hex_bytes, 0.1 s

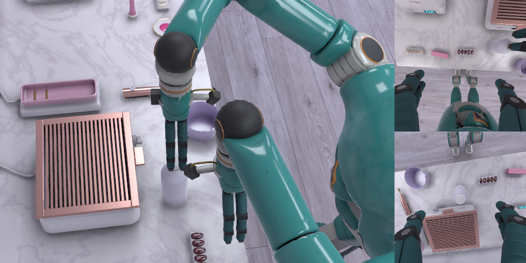R -6 1023 735, 0 100 -1, 6 -1 -100, 126, tips 0 -75 146, 12 74 147, -12 74 147. L 92 998 570, 0 100 0, -15 0 99, 126, tips 0 75 145, 12 -74 147, -12 -74 147. Camera 1278, 3 81 59, 100 -4 0

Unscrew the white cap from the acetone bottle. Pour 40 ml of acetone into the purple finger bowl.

7FF8018198008008002068008338008007CD8008007CD80081A82F85B8038659001F28007CD800800833800800833800
